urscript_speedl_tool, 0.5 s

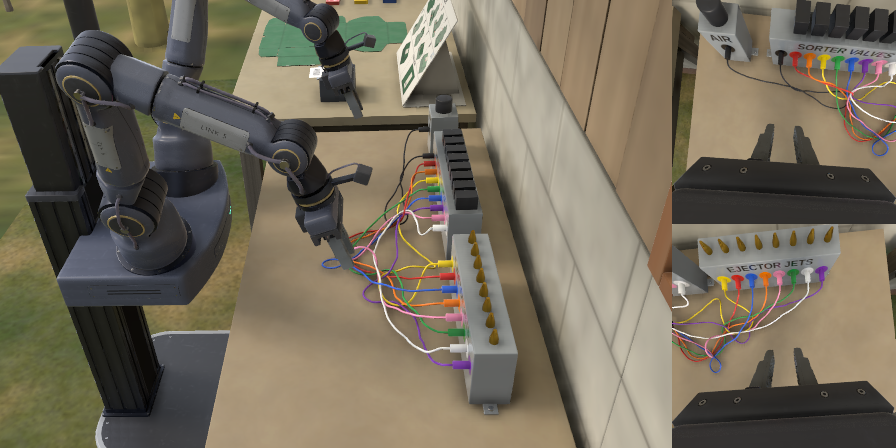R -14 722 902, 34 94 -1, -3 0 -100, 27. L 18 730 1460, 34 94 -1, -3 0 -100, 27. Base. Camera 1741, -3 59 81, 100 4 0

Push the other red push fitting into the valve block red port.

speedl(in_tool([0.000, 0.000, 0.000, 0.00, 0.00, 0.00]), a=5) # right
rq_move(191) # right
speedl(in_tool([-0.021, -0.003, -0.020, 0.00, 0.00, 0.00]), a=5) # left
rq_move(192) # left
set_base([0.000, 0.000, 0.000])
